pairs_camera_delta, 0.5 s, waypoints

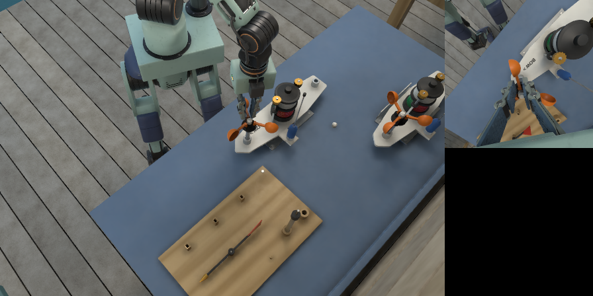R 69 -100 988, -1 48 88, 98 -18 11, 16. Base. Camera 1004, 0 -47 -88

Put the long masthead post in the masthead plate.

position x=+2 y=-15 z=-48 rotation rx=+2.1 ry=+4.7 rz=+8.7 | base forward=+0 left=+0 turn_left=+0.0
